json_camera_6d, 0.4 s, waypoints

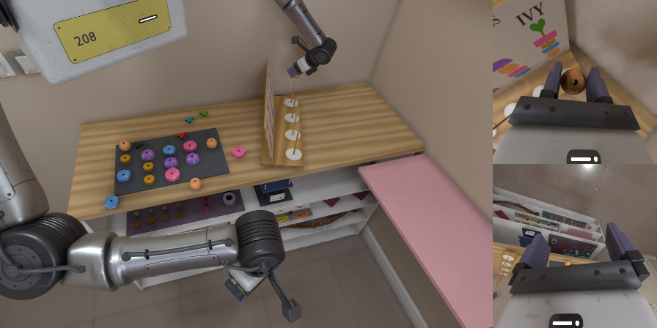R 18 233 575, -1 65 76, -73 52 -45, 94. L 208 -401 1195, -49 12 86, 70 -54 47, 42. Base. Camera 1679, 1 -65 -76
{"right": {"position": [0.018, 0.233, 0.575], "rotation": [0.687, 0.559, -0.464, -0.727, 0.517, -0.453], "gripper": 0.094}, "left": {"position": [0.208, -0.401, 1.195], "rotation": [-0.526, -0.832, -0.179, 0.696, -0.542, 0.471], "gripper": 0.042}, "base": [0.000, 0.000, 0.000]}

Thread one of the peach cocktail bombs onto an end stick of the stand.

{"right": {"position": [0.018, 0.239, 0.582], "rotation": [0.687, 0.559, -0.464, -0.726, 0.517, -0.452], "gripper": 0.094}, "left": {"position": [0.208, -0.395, 1.201], "rotation": [-0.526, -0.832, -0.179, 0.696, -0.542, 0.471], "gripper": 0.039}, "base": [0.000, 0.000, 0.000]}
